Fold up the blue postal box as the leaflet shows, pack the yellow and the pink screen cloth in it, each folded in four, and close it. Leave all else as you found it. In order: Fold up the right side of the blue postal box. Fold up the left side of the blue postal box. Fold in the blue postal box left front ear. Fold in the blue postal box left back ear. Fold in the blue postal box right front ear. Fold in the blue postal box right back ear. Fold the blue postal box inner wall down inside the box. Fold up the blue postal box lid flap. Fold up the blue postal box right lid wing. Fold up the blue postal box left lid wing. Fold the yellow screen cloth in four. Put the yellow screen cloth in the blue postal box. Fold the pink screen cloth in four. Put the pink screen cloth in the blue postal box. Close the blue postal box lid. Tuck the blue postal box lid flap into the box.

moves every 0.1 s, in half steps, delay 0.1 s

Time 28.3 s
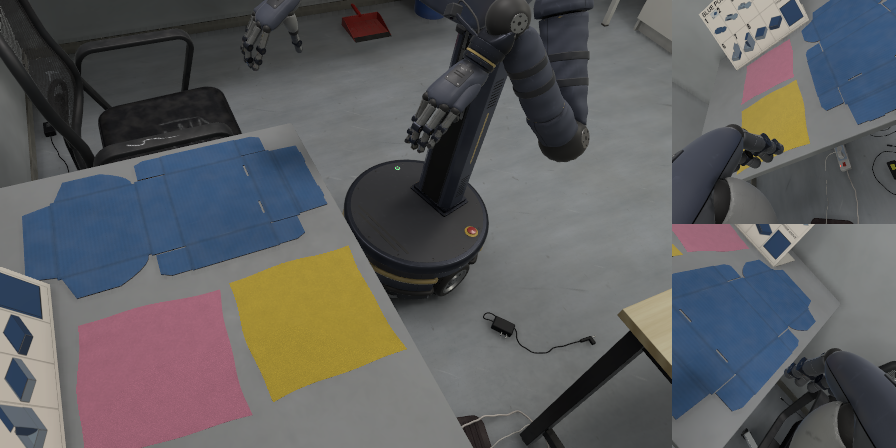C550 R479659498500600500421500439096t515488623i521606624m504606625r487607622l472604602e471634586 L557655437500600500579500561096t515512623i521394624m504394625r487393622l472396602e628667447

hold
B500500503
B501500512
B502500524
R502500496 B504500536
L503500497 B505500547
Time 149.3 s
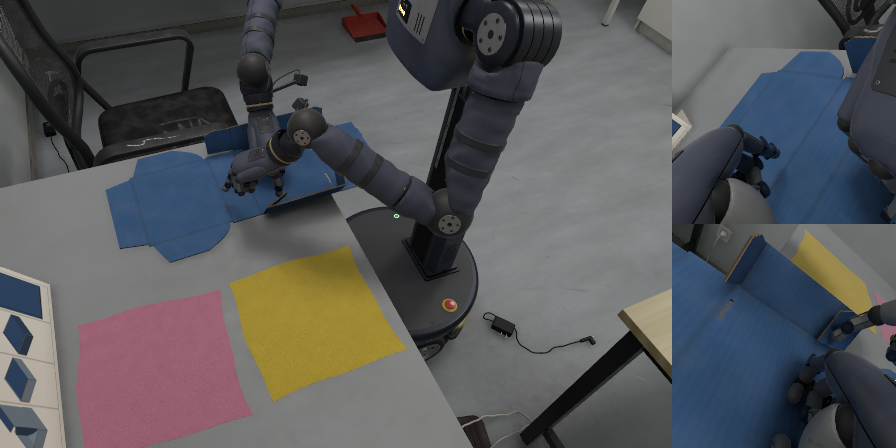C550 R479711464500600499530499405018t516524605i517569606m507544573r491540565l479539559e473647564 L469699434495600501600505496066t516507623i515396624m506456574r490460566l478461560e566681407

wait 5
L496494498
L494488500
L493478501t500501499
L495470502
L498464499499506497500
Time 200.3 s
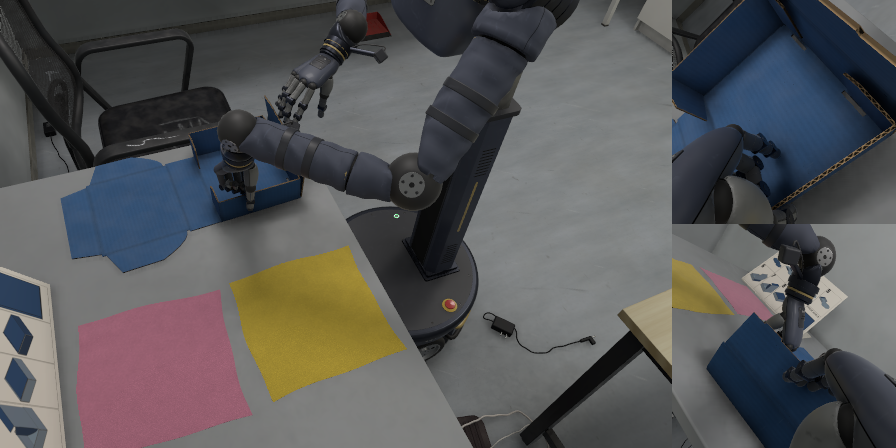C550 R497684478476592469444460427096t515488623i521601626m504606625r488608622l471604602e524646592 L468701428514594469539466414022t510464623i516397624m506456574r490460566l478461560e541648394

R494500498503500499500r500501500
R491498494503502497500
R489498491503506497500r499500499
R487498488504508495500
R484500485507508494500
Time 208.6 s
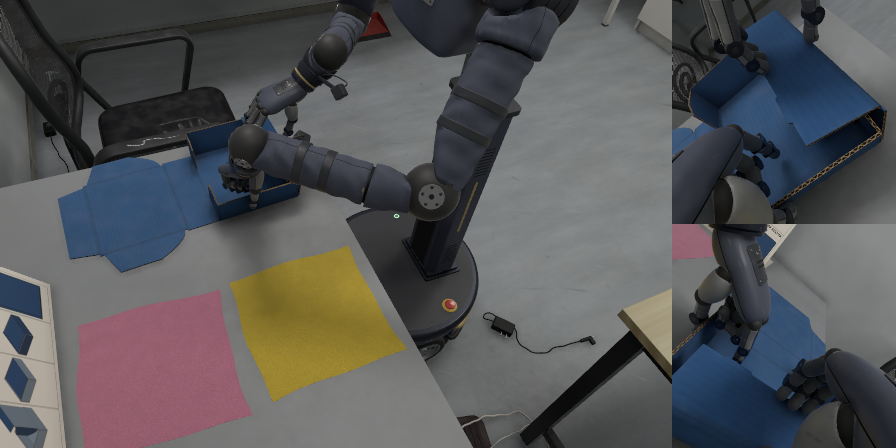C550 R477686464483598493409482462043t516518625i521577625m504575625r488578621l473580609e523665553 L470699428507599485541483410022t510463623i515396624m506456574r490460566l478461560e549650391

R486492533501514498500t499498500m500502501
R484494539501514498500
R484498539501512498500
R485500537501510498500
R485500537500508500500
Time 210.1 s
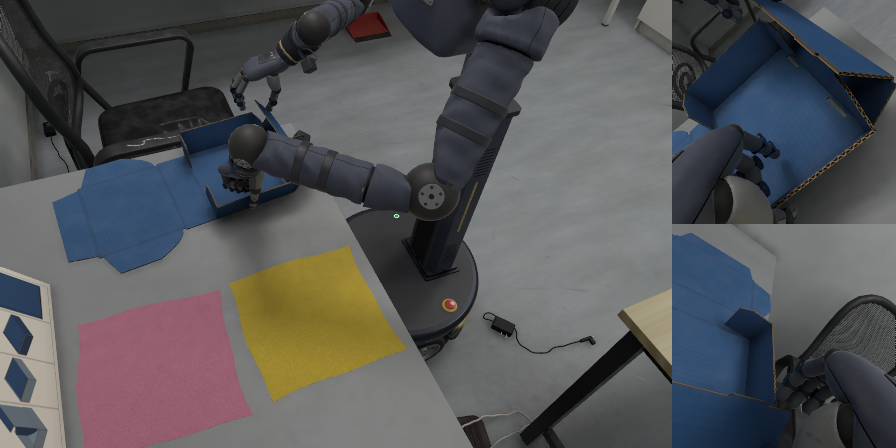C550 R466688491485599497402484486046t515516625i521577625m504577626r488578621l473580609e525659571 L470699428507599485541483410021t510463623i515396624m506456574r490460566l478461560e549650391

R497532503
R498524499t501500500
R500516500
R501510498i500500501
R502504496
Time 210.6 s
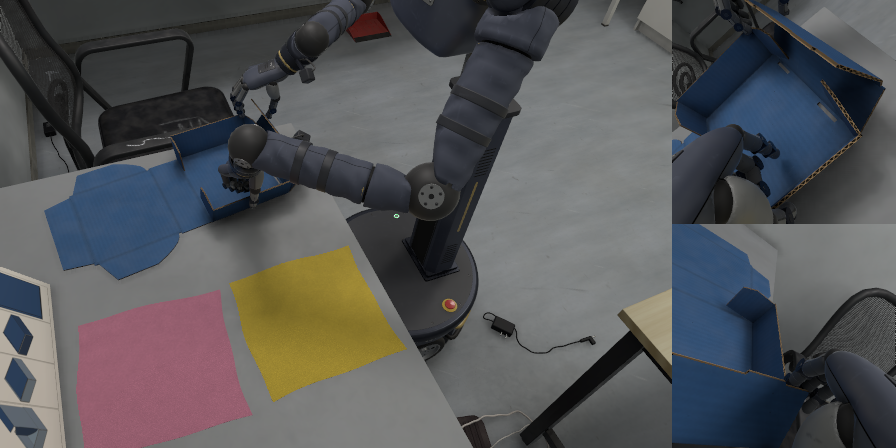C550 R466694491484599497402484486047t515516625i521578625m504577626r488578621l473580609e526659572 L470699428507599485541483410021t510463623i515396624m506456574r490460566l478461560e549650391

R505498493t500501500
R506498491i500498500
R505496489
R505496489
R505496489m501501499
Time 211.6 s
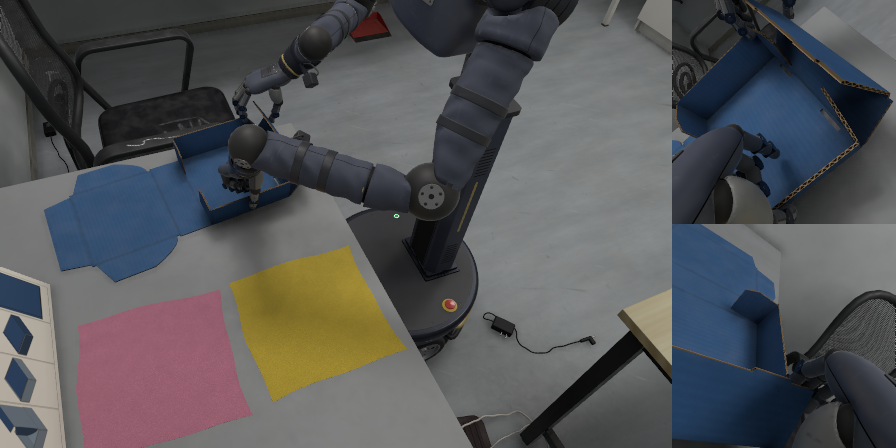C550 R468693487484599497402484486047t515516625i521577625m504578625r488578621l473580609e527661568 L470699428507599485541483410022t509464623i515396624m506456574r490460566l478461560e549650391

Rt501502500m500500501
hold
Ri500499500
hold
R502500501
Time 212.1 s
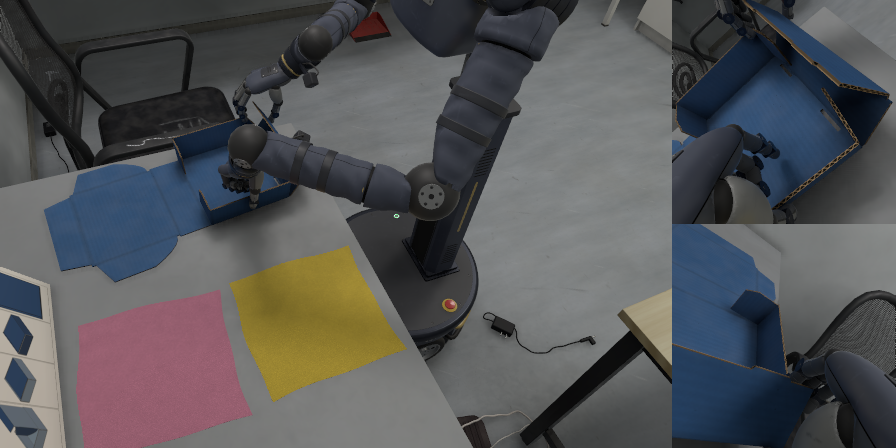C550 R468693487484599497402484486046t515517625i521577625m504578626r488578621l473580609e527661568 L470699428507599485541483410022t509464623i515396624m506456574r490460566l478461560e549650391

R504498502i499499501
Rt500501499
hold
hold
L498500499
Rt501500500 L496500498496498498500
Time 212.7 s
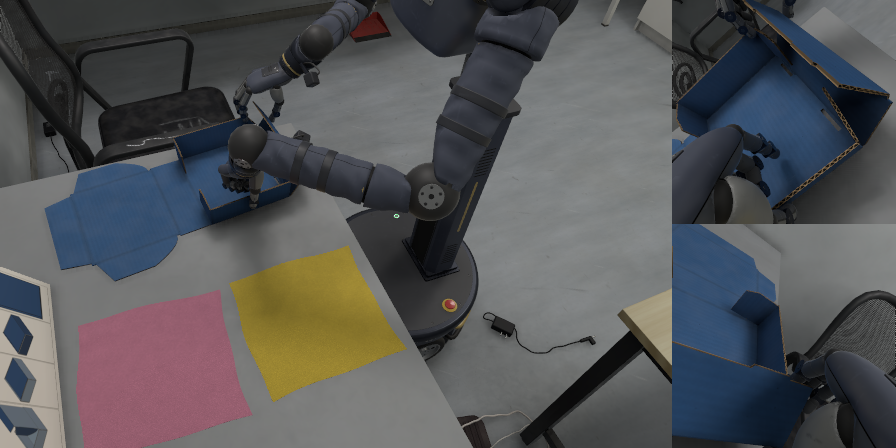C550 R468693487484599497402484486045t515517624i521577626m504578626r488578621l473580609e527661569 L470699428507599485541483410022t509464623i515396624m506456574r490460566l478461560e549650391

L493500497494498498500
Ri500499499 L491500496493498497500
Rm500500499 L489500495491496496500
Rt499500500 L487500495491494496500
Rt499500501 L487500495491496494500
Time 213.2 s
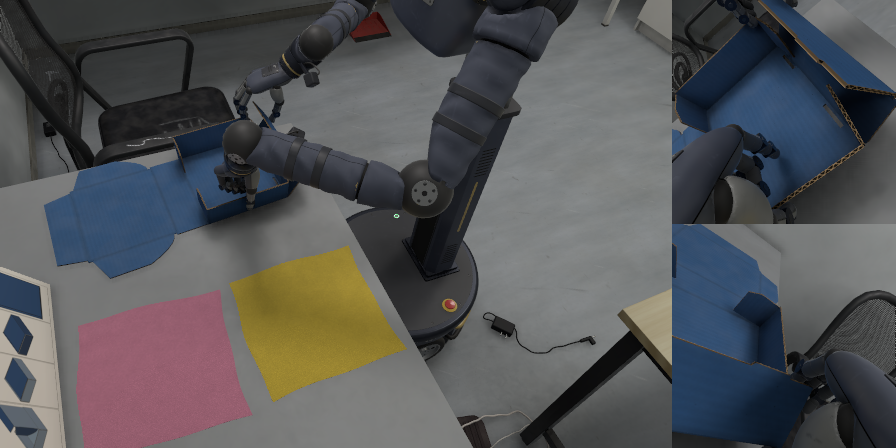C550 R468693488484599497402484486045t516517624i521577625m504577625r488578621l473580609e527661569 L468699427511597479543476413021t510463623i515396624m506456574r490460566l478461560e545649392

L487500495490496494500
Ri501499500 L486500497491496496500
L491500496493496497500
Rm500500501 L493500497494498498500
Ri500500501 L494500498496498498500
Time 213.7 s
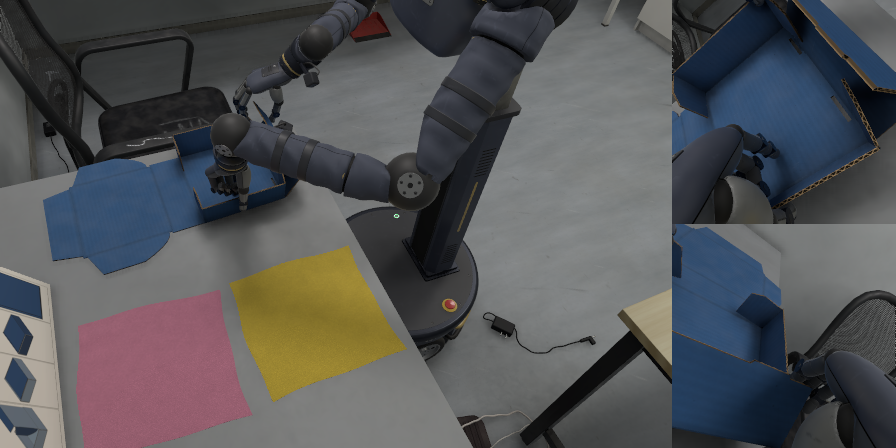C550 R468693488484599497402484486045t515516625i522576625m504577625r488578621l473580609e527661569 L465699425516595471545467417021t510463623i515396624m506456574r490460566l478461560e540647394

hold
Ri499500500 L500500500498500499500
hold
hold
L500502500
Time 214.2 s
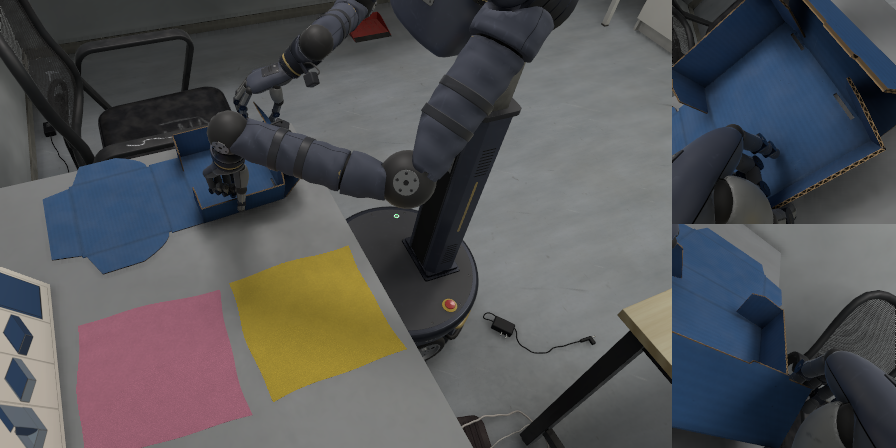C550 R468693487484599497402484486046t515516625i521577625m504577626r488578621l473580609e527661569 L464700425517594470545466418021t510463623i515396624m506456574r490460566l478461560e539647394

L500506500
Ri500501500 L502510501
L502512501
Rm500500499 L500512500
L501514498
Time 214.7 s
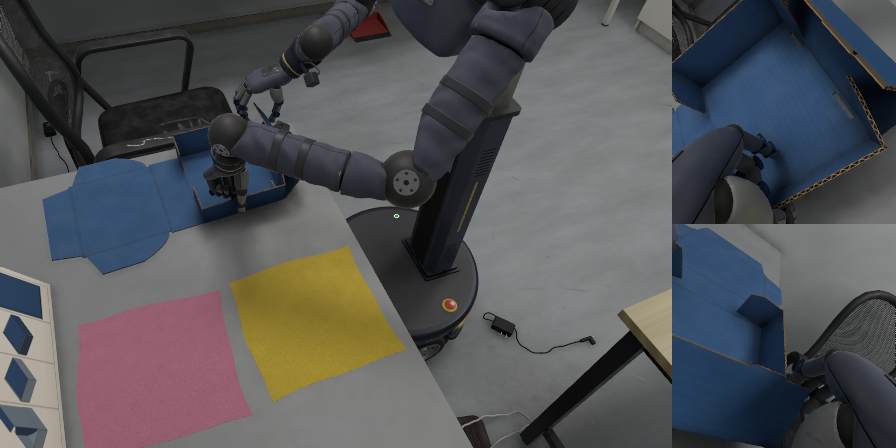C550 R468693488484599497402484486046t515516625i521578625m504578625r488578621l473580609e527661569 L464701425516594471545467417021t510463623i515398624m506456574r490460566l478461560e539647395

hold
Li500498499
Ri500499500
Rm500500501 Li500497499
hold
hold
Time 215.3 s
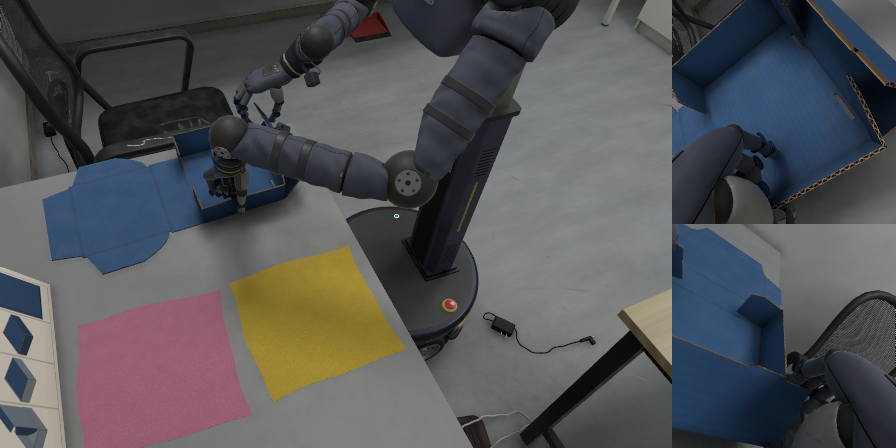C550 R469693488484599497402484486046t515516625i521577625m504578626r488578621l473580609e527661569 L464701425515595472546468417021t510463623i515398624m506456574r490460566l478461560e540648395

R498496499t500497500i500503500m500503500r500503500l500503500
R500490500t500488500i500512500m500513500r500511500l501508500
R498484504t500481500i500519500m500520500r500517500l500513498e505502498
R497480507t500476499i500523499m500523500r500524500l500516495e504500502 L503512499
R496482516t500483498i500516498m500516499r500517500l500512495
R494486526r500509500l499510495
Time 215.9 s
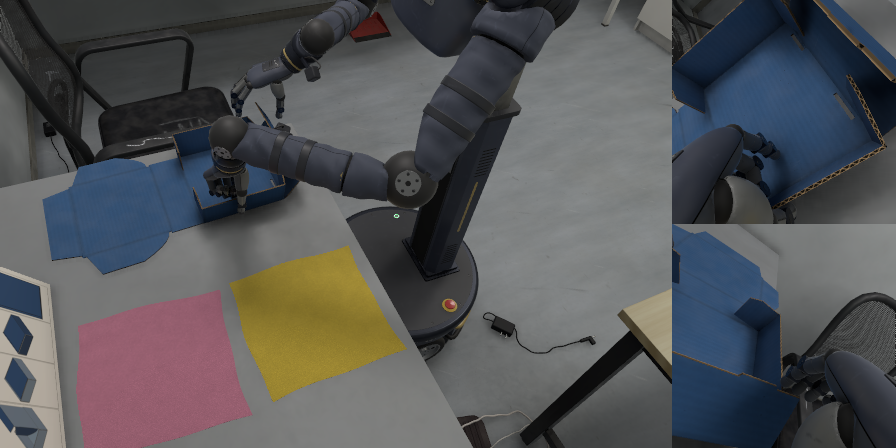C550 R469689489484599497402484486095t515492624i521602625m504602626r488602622l473597606e527660570 L464701425515595472546468417021t510463623i515398624m506456574r490460566l478461560e540648395

R490488535
R487490538
R488488536
R487486532e502486527
R489482528502502501500e530502506
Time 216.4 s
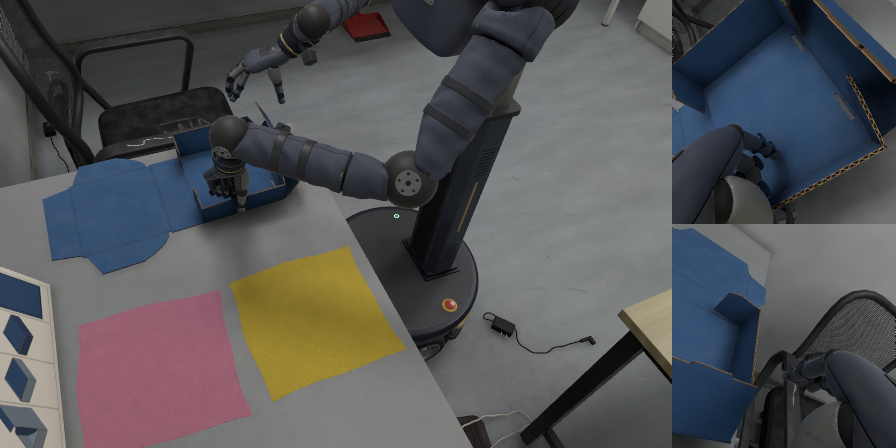C550 R466685498484599497402484486096t515488623i521601626m504606625r488607622l472604602e527656579 L464701426515595472546468417021t510463623i515398624m506456574r490460566l478461560e540648395

R489480526e562518480
R490476524499504502500e585530455
R491476522e599534426
R490476520502502501500e603534395
R491478518504502502500e603526363
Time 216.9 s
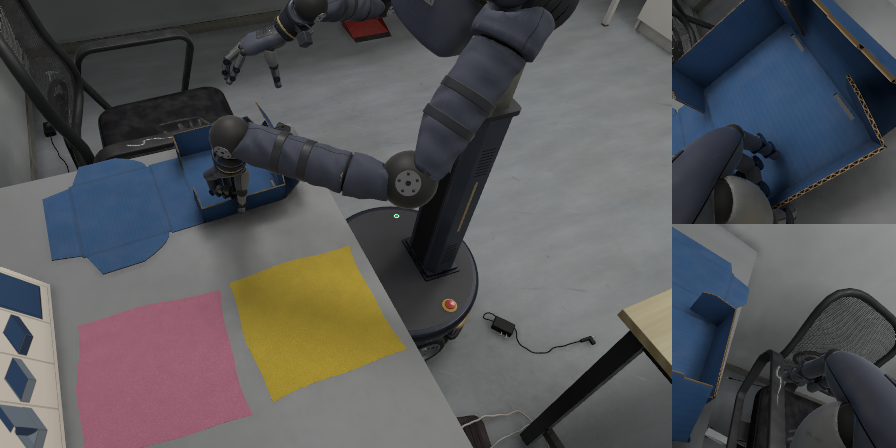C550 R463678506483599497402483488096t515488623i521601626m504606625r488606622l472604602e549663563 L464701426515595472546468417021t510463623i515398624m506456574r490460566l478461560e540648395

R495484513e586512362
R496492509502502501500e558500388
R496496505e528498436
Li500499500
hold
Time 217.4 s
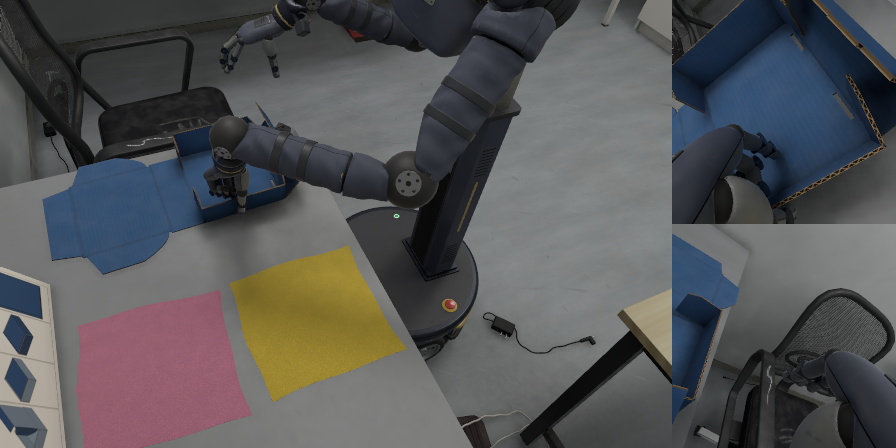C550 R463675508483598498402483489096t515488623i521601626m504606625r488606622l472604602e563665539 L464701425515595472546468417021t510463623i515398624m506456574r490460566l478461560e540648395

hold
Li500497499
hold
R497500501 Li500498499
R493498506501504503500
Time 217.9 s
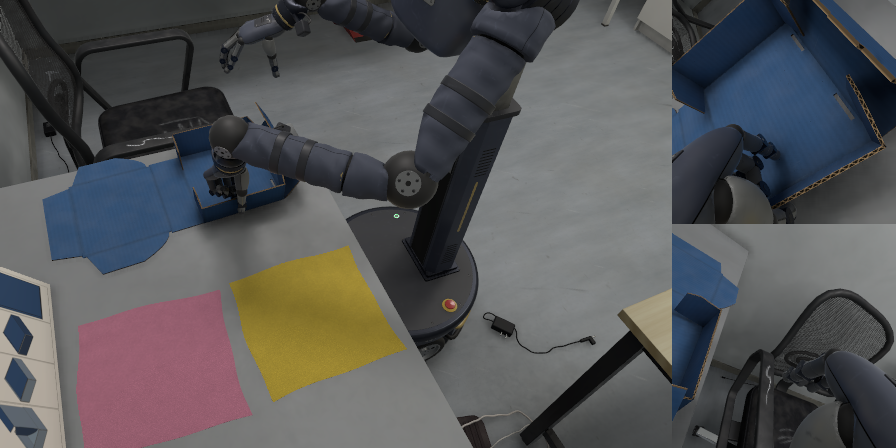C550 R463675508483598498402483489096t515488623i521601626m504606625r488606622l472604602e562665539 L464701426515595472546468417020t510463623i515398624m506456574r490460566l478461560e540648395

R487494512501508507500e499500508 Li500499500
R502504496499498497500e499500502
hold
hold
Li500498499
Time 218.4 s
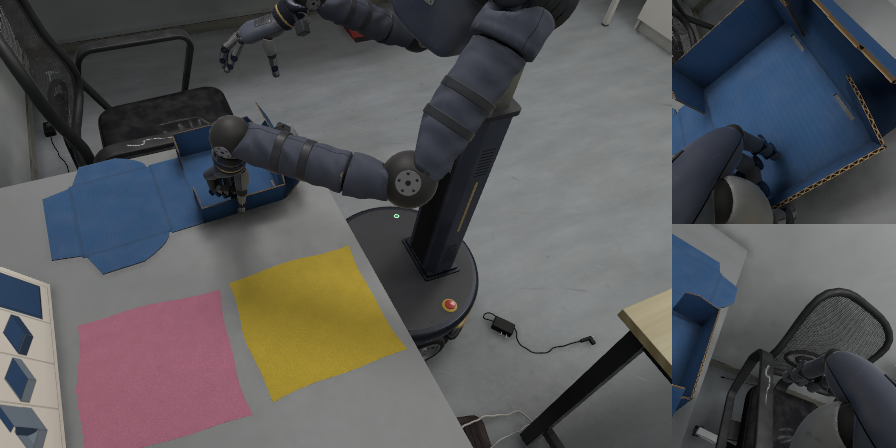C550 R463675508483598498402483489096t515488623i521601626m504606625r488606622l472604602e563664539 L464701426515595472546468417020t510463623i515399625m506456574r490460566l478461560e540648395

R498500499
Lt505485497i500499500
Lt506483495
Lt504488496
Lt501495498i500498499
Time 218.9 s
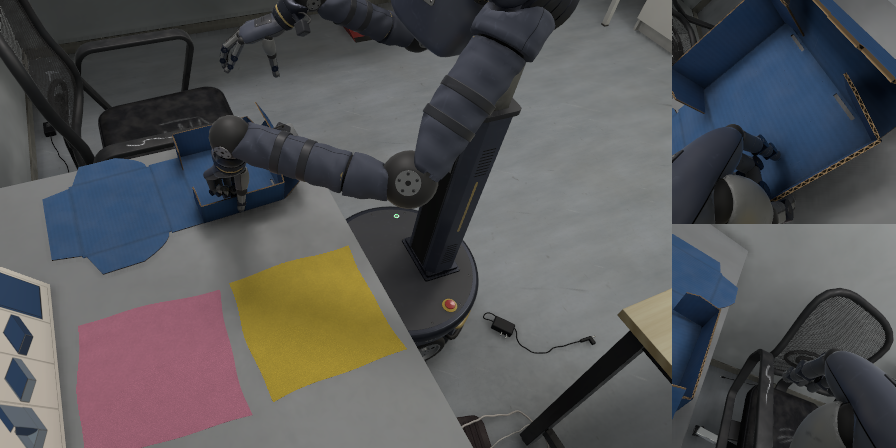C550 R463675508483598498402483489096t515488623i521601626m504606625r488606622l472604602e563664539 L464701425515595472546468417012t513454622i515398625m506456574r490460566l478461560e540648395

hold
hold
Li501497499
hold
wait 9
R495500502501502503500
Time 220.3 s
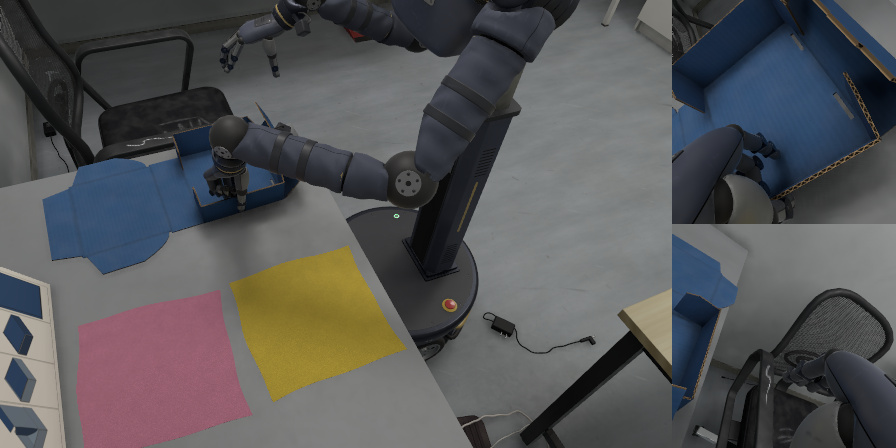C550 R463675508483598498402483489096t515488623i521601626m504606625r488606622l472604602e563664539 L464701425515595471546468417012t513454622i515397624m506456574r490460566l478461560e540648395

R490496509500506504500
R485494516501510507500e497500514
R480490522502512512500e495500522
R476486527501516518500e499500523
R472478532502520522500e498500525
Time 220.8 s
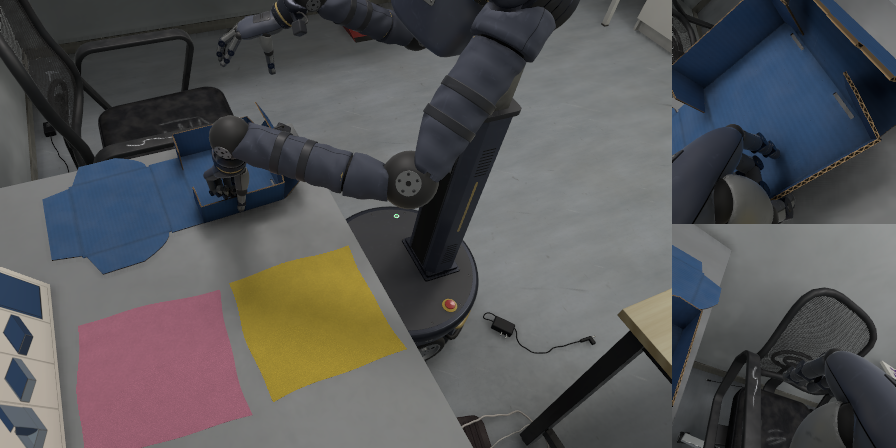C550 R458673513473596502404473499096t515488623i521601626m504606625r488606622l472604602e562664543 L464701425515595471546468417012t513454622i515397624m506456574r490460566l478461560e540648395

R469470533502520527500e497498529
R467462534502518533500e497496533
R466454531500516537500e496496537
R467444528498514542500e494494541
R470436520496508546500e495492543
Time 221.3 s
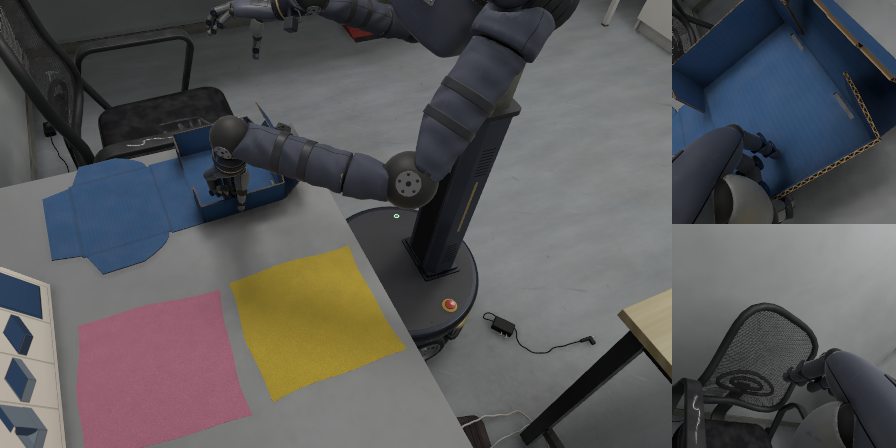C550 R450662522448585508416447513096t515488623i521601626m504606625r488606622l472604602e561664553 L464701425515595471546468417012t513454622i515397624m506456574r490460566l478461560e540648395

R475428509498502549500e495490545
R482424497497494550500e493488549
R492424484496484552500e494486552
R502426468497474550500e492486553
R513432451499466545500e489482554
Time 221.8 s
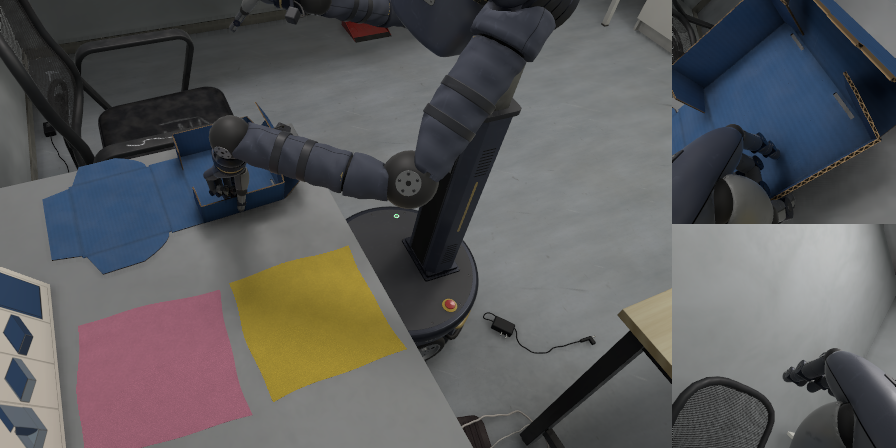C550 R445640521414552501449415512096t515488623i521601626m504606625r488606622l472604602e559660566 L464701425515595471546468417012t513454622i515397624m506456574r490460566l478461560e540648395

R522444440499458539500e487478553
R534460432502450531500e486476555
R545478426505446524500e485476554
R552496424507444514500e483472553
R557516428511444505500e481470553
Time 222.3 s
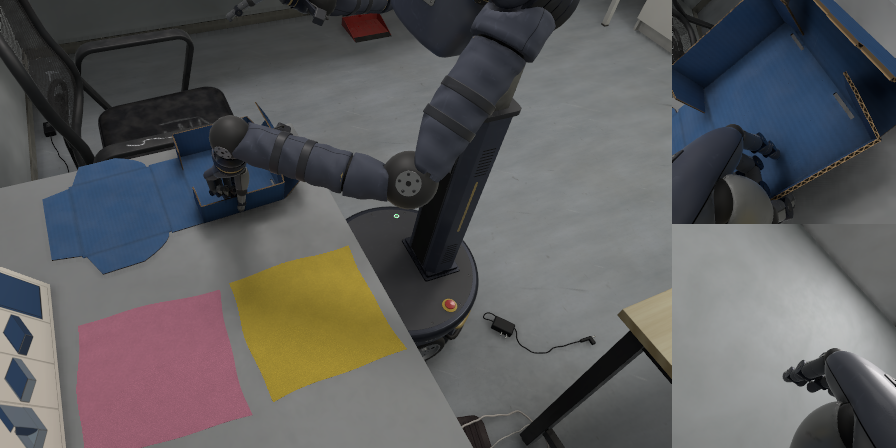C550 R456627499413525458477403491096t515488623i521601626m504606625r488606622l472604602e556654581 L464701425515595471546468417012t513454622i515397624m506456574r490460566l478461560e540648395

R560532436517446496500e479468552
R560548447522448489500e478468549
R558558459524454484500e476466549
R554568472526462478500e475464546
R550572484528468474500e476464542
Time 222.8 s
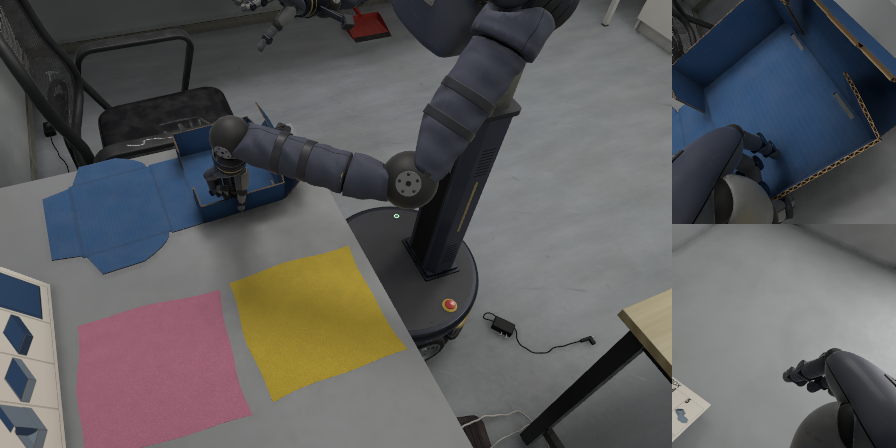C550 R473640485439542432477409465096t515488623i521601626m504606625r488606622l472604602e551645593 L464701425515595471546468417012t513454622i515397624m506456574r490460566l478461560e540648395

R543574496529474475500
R534572507529482475500e478468534
R528568516529488475500e479470530
R521566522529494477500e480470529
R515558526525498480500e481472525
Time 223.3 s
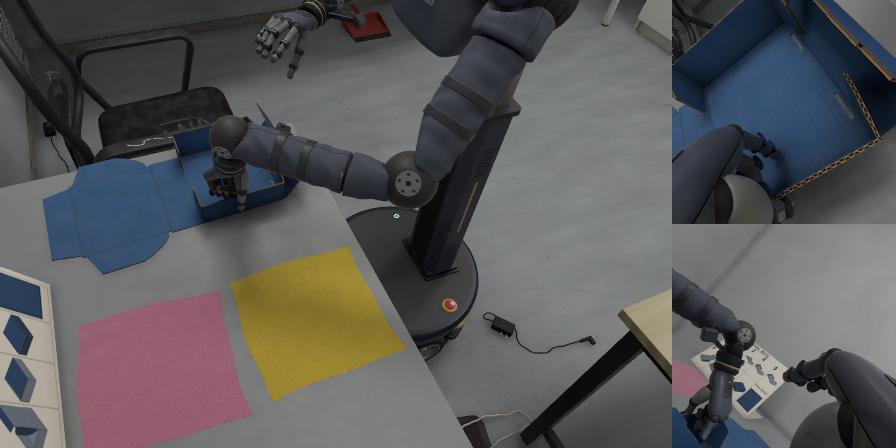C550 R485662487466573440466431435096t515488623i521601626m504606625r488606622l472604602e545637602 L464701425515595471546468417012t513454622i515397624m506456574r490460566l478461560e540648395

R511548526522502483500e483474521
R507540526520504487500e484478517
R501534524517504490500e486482514
R500528522515504491500e489484511
R499520519511504494500e492486510
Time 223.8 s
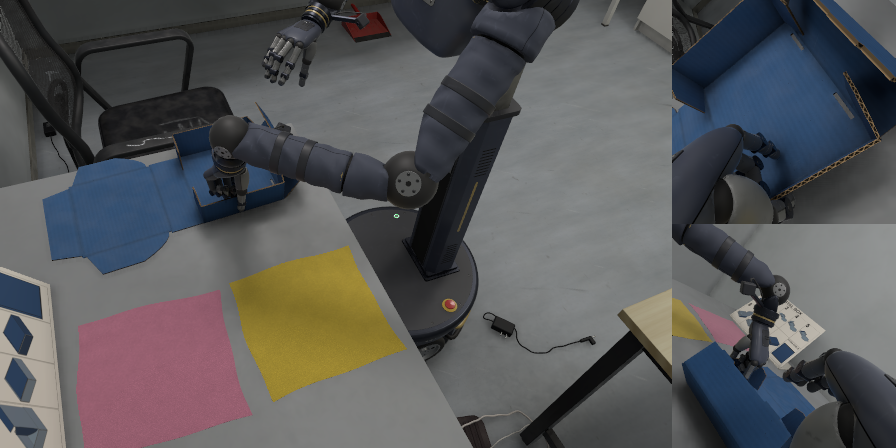C550 R487673495474586456457449426096t515488623i521601626m504606625r488606622l472604602e541631606 L464701425515595471546468417012t513454622i515397624m506456574r490460566l478461560e540648395

R498514514509504495500e493490506
R497510507e494494504
R498506504503502499500
hold
hold
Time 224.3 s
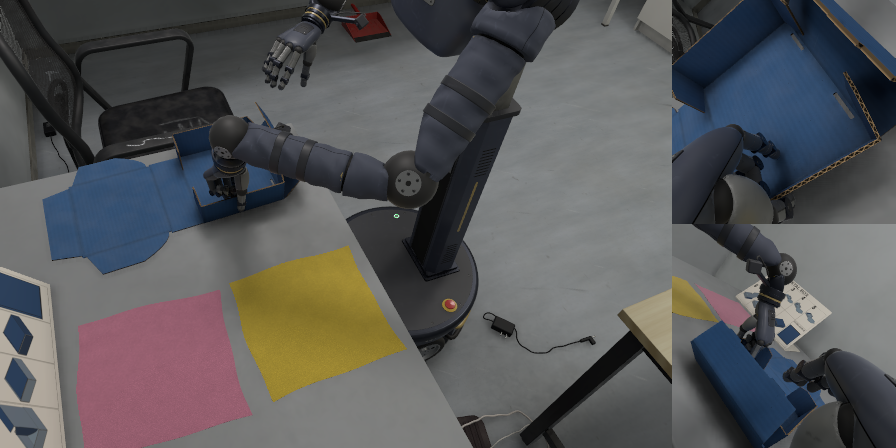C550 R488676498475588460454453425096t515488623i521601626m504606625r488606622l472604602e541629607 L464701425515595471546468417012t513454622i515397624m506456574r490460566l478461560e540648395

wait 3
R496502500
R494502500
hold
R498500499
hold
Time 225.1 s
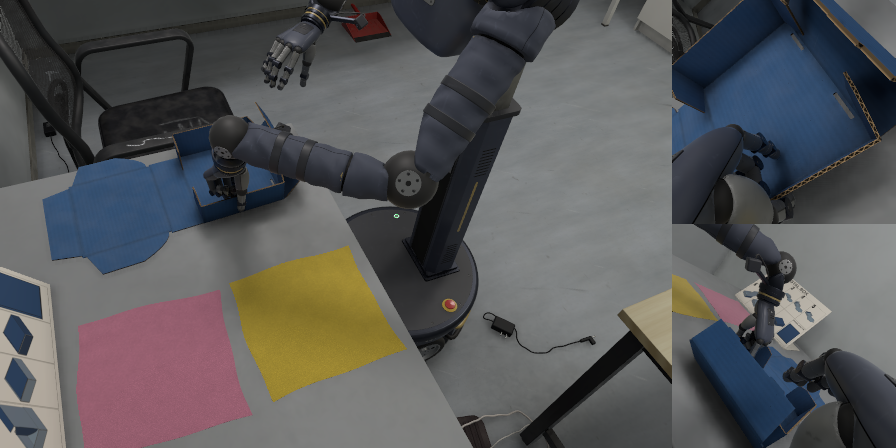C550 R487676497475588460454453425096t515488623i521601626m504606625r488606622l472604602e540629607 L464701425515595471546468417012t513454622i515397624m506456574r490460566l478461560e540648395

hold
L502512501493500495500
L499512502490500494500
L499510502489500491500
L501512503487500490500
L501512503486500492500i501498499
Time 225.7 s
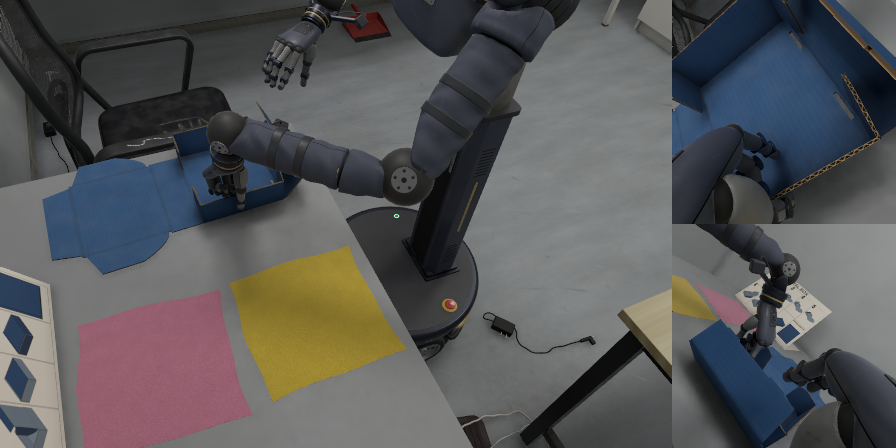C550 R487676498475588460454453425096t515488623i521601626m504606625r488606622l472604602e540629607 L464701426518593467544463419012t513454621i515398624m506456574r490460566l478461560e537647396

L501512503486500492500
hold
L503514497491500494500
L503516497
hold
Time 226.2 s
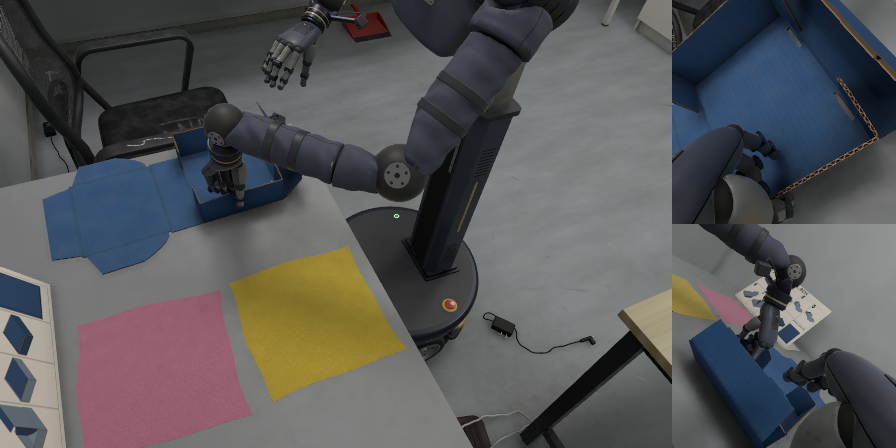C550 R487676498475588460454453425096t515488623i521601626m504606625r488606622l472604602e540629607 L463700426519591463544459420012t513454622i515398624m506456574r490460566l478461560e535646397

hold
R497506497503500499500
R499514493503500497500
R500520489506500496500 L503514497
R501524487509502493500
R496526488512502492500
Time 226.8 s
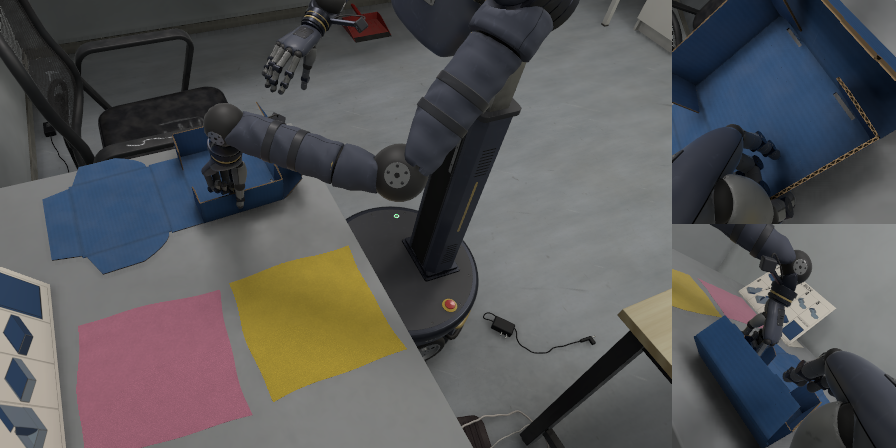C550 R488680496478591464452458423096t515488623i521601626m504606625r488606622l472604602e539633605 L463700426519591463544458420012t513454622i515398624m506456574r490460566l478461560e535646397

R494528489512502492500
R493526491512502492500
R490520492511502494500
R480514490508496497500
R471510491503490497500
